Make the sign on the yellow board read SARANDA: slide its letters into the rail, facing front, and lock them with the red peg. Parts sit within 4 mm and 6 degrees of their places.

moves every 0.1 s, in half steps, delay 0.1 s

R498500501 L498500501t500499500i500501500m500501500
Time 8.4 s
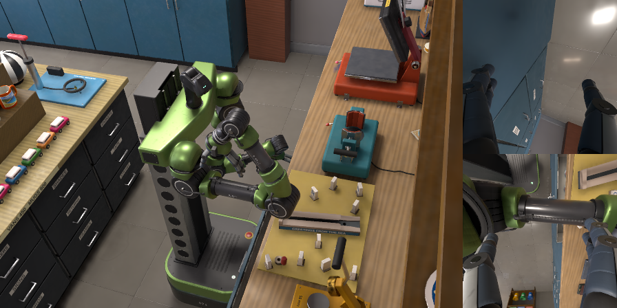C545 R464807540500600500595500469127t500425646i512574647m488574647e515828518 L530971697542588522413533535126t500575645i512426647m488426647e439929657

L488500517500492500500t500491500i500509500m500509500
L471500545500478500500t500488500i500512500m500512500
L448498576500462500500t500489500i500511500m500511500
L425498598500450500500t500489500i500511500m500511500
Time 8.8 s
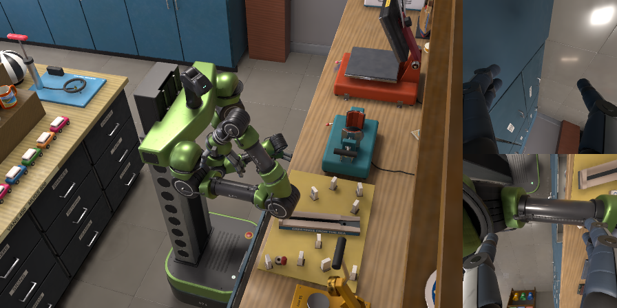C545 R464807540500600500595500469127t500425646i512574647m488574647e515828518 L527971702541588525410533529112t500565646i512436647m488436647e439929656

L406498608500442500500t500489500i500511500m500511500
L391500606500440500500t500489500i500511500m500511500
L391500591500442500500t500489500i500511500m500511500
L400500573501450502500t500489500i500511500m500511500
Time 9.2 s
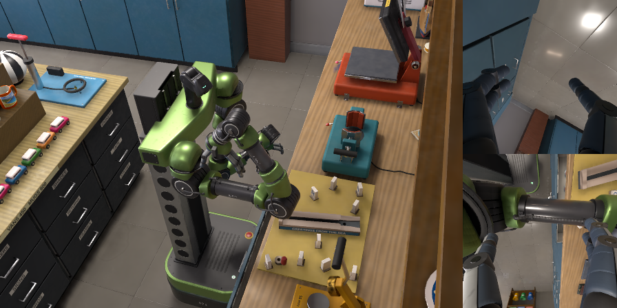C545 R464807540500600500595500469127t500425646i512574647m488574647e515828518 L511971720531588536406534497087t500553646i512449647m488449647e443929648

L428498548503464501500t500489500i500511500m500511500
L459498526t500489500i500511500m500511500
Lt500489500i500512500m500512500
L495500503501498502500t500499500i500501500m500501500
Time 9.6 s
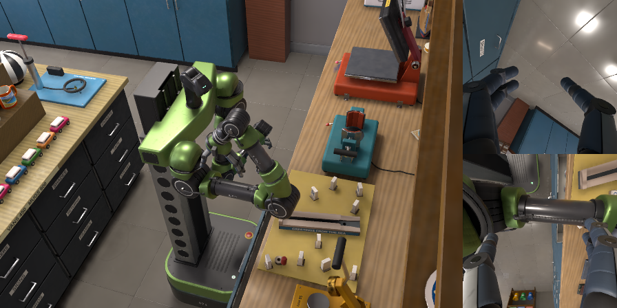C545 R464807540500600500595500469127t500425646i512574647m488574647e515828518 L499971728523588542408534479061t500539646i512462647m488462647e448929643

Lt500489498i500509499m500509499
Lt500495500i500505500m500505500
Lt500489498i500509499m500509499
Lt500500501i500501500m500501500
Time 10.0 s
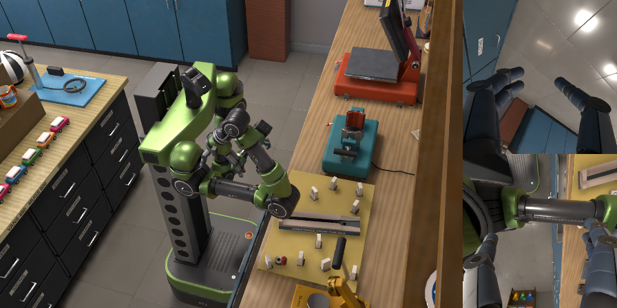C545 R464807540500600500595500469127t500425646i512574647m488574647e515828518 L499971729522588543408533479044t500531645i512469647m488469647e448929643

R496496502 L500498500t500501500
R496492502e500494500 L500494500e500494500
R498484501e500486500 L500486500i500499500m500499500e500486500
R498478501e500480500 L498478501e500476500
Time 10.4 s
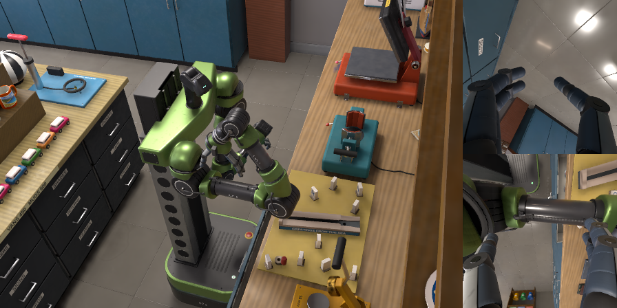C545 R464807540500600500595500469127t500425646i512574647m488574647e515828518 L499970729522588543408533479043t500531645i512470646m488470646e448929643

R498470501e500472500 L498470501e500468500
R498462501e500464500 L498462501e500462500
R498454501e500456500 L498454501e500456500
R498446501e500448500 L498446501e500452500
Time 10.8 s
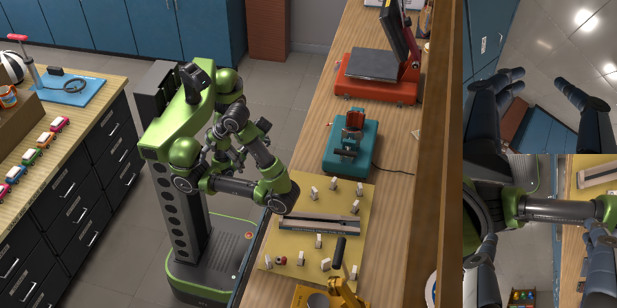C545 R464801540500600500595500469127t500425646i512574647m488574647e515823518 L499965729522588543408533479044t500531645i512470646m488470646e448924643

R496440502e500442500 L498440501e501450502
R496440502e500440500 L500440500e501450502
R496442502e500444500 L500442500e501450502
R498446501e500450500 L500446500e500450500
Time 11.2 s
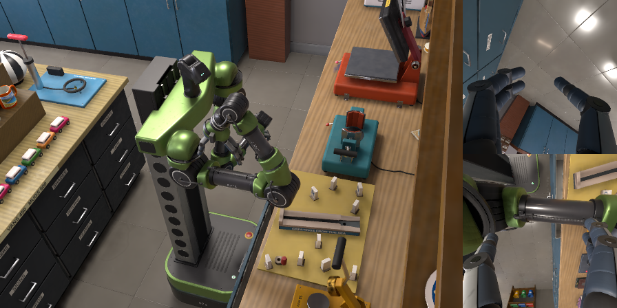C545 R464791540500600500595500469127t500425646i512574647m488574647e515813518 L499954729522588543408533479044t500531645i512470646m488470646e448915643

R498450501e500452500 L498450501e500450500
R498450501e500452500 L498450501e500450500
R498450501e500450500 L498450501e500450500
R498450501e500452500 L498450501e500450500
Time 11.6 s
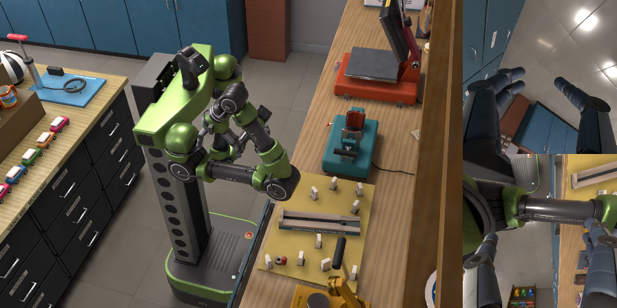C545 R464782540500600500595500469127t500425646i512574647m488574647e515804518 L499945729522588543408533479044t500531645i512470646m488470646e448907643

R498448501e500450500 L498450501e500450500
R498450501e500452500 L498450501e500450500
R496452502e500452500 L500452500e500450500
R496452502e500454500 L500452500e500450500
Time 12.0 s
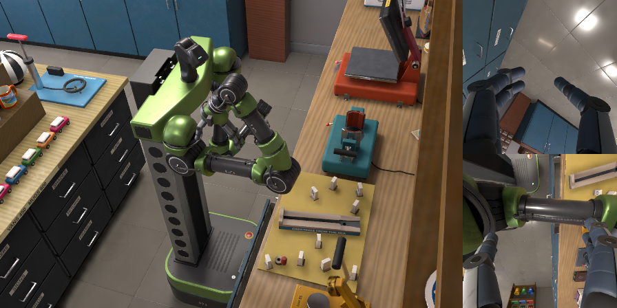C545 R464773540500600500595500469127t500425646i512574647m488574647e515795518 L499936729522588543408533479044t500531645i512470646m488470646e448898643

R496448502e500450500 L500448500e500450500
R498448501e500450500 L498448501e500450500
R497448499e500450500 L498448501e500450500
R497450499e500452500 L498450501e500450500
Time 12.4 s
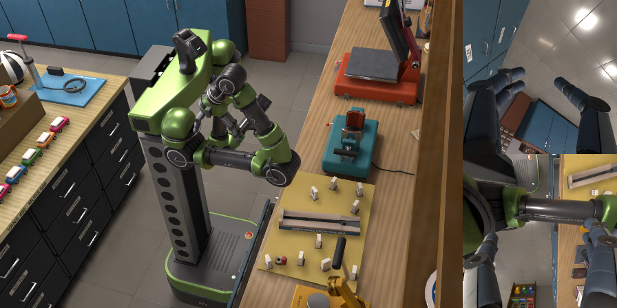C545 R464764540500600500595500469127t500425646i512574647m488574647e515786518 L499928728522588543408533479044t500531645i512470646m488470646e448889644

R498450501e500452500 L498450501e500450500
R496450502e500452500 L498450501e500450500
R496450502e500452500 L498452501e500450500
R496450502e500452500 L498452501e500450500
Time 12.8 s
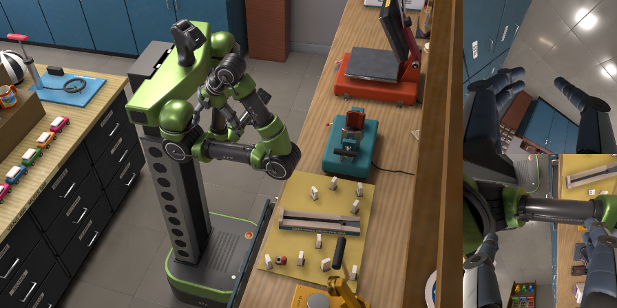C545 R464756540500600500595500469127t500425646i512574647m488574647e515778518 L499919729522588543408533479044t500531645i512470646m488470646e448880643

R498450501e500452500 L498452501e500450500
R498448501e500450500 L498448501e500450500
R498448501e500450500 L500448500e500450500
R496450502e500452500 L500448500e500450500
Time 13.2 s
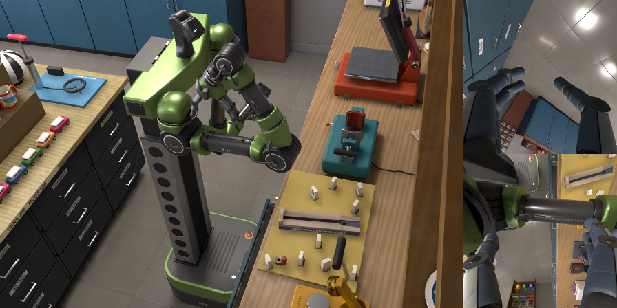C545 R464747540500600500595500469127t500425646i512574647m488574647e514769518 L499910729522588543408533479044t500531645i512470646m488470646e448871643

R496452502e500454500 L498452501e500450500
R496450502e500452500 L498450501e500450500
R498448501e500450500 L498448501e500450500
R498448501e500450500 L498448501e500450500
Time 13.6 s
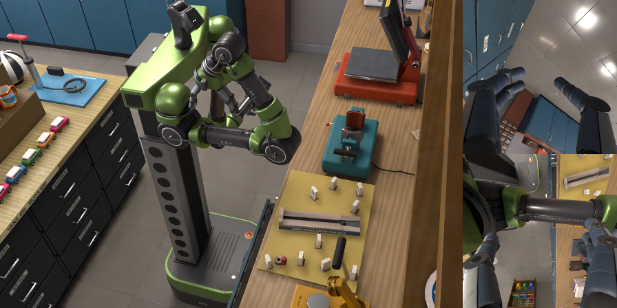C545 R464738540500600500595500469127t500425646i512574647m488574647e515760518 L499902729522588543408533479044t500531645i512470646m488470646e448863643

R498450501e500452500 L498450501e500450500
R496450502e500452500 L498450501e500450500
R496450502e500452500 L498452501e500450500
R496450502e500450500 L498450501e500450500
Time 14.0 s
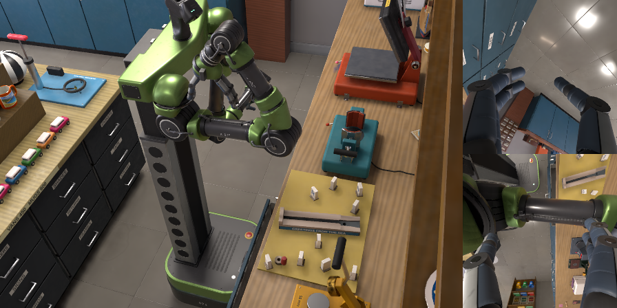C545 R464729540500600500595500469127t500425646i512574647m488574647e515751518 L499893729522588543408533479044t500531645i512470646m488470646e448854643

R498448501e500450500 L498450501e500450500
R498450501e500452500 L498450501e500450500
R498450501e500452500 L498450501e500450500
R496450502e500452500 L498448501e500450500
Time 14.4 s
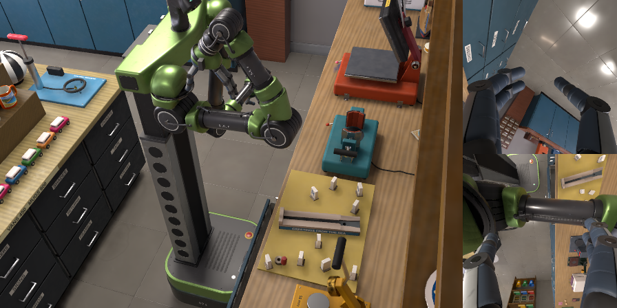C545 R464721540500600500595500469127t500425646i512574647m488574647e515743518 L499884729522588543408533479044t500531645i512470646m488470646e448845643

R496448502e500450500 L498448501e500450500
R496450502e500452500 L498452501e500450500
R496456502e502458499 L498458501e500450500
R496464502e502466499 L498464501e499452498
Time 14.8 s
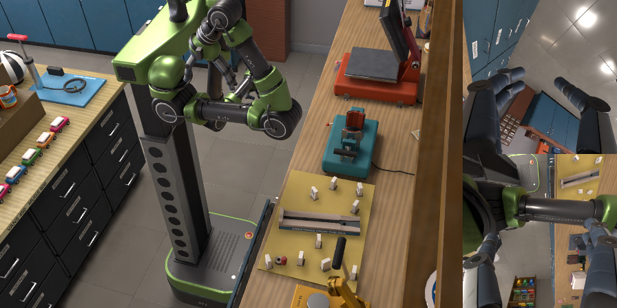C545 R464712540500600500595500469127t500425646i512574647m488574647e515734518 L499876729522588543408533479044t500531645i512470646m488470646e448836643

R498474501e502474499 L498472501e499462498
R497482499 L498480501e500476500
R497488499
R496494502
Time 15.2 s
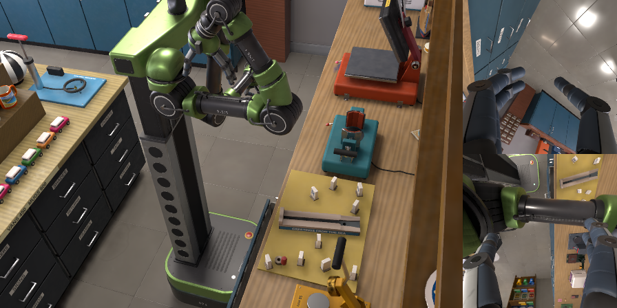C545 R464708540500600500595500469127t500425646i512574647m488574647e515729518 L499871729522588543408533479044t500531645i512470646m488470646e448829643

R496496502
hold
hold
L517496494498514501500
L539490484496532502500
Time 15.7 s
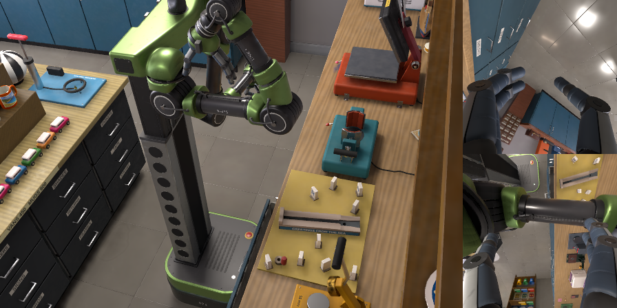C545 R464707540500600500595500469127t500425646i512574647m488574647e515728518 L499871729522588543408533479044t500531645i512470646m488470646e448829643

L576482465495562507500
L606476444494590510500
L623472423494610514500
L623468405494618516500
